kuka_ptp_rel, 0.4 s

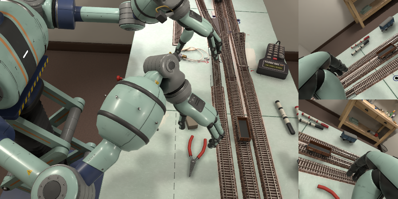R joints 87 34 -68 97 52 -102 73, 622 -167 96, -1 0 -100, 94 -34 -1, 69, tips 15 5 125, 21 90 126, 4 89 125, -12 89 122. L joints 81 11 -44 89 39 -112 48, 614 52 175, 0 0 -100, -100 0 0, 96, tips 15 12 123, 21 -106 124, 4 -106 125, -13 -107 122. Torso joints 306. Camera 538 -591 672, -7 67 -74, 100 9 -1

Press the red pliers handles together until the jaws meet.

R: PTP_REL {A1 3.09, A2 1.86, A3 3.06, A4 1.64, A5 3.25, A6 -4.10, A7 -1.85}
R: GRIP(77.4)
R: SET_thumb({thumb_x 0.1, thumb_y -1.5, thumb_z 0.1})
L: PTP_REL {A1 -0.03, A2 0.05, A3 0.03, A4 0.02, A5 0.02, A6 0.01, A7 -0.02}
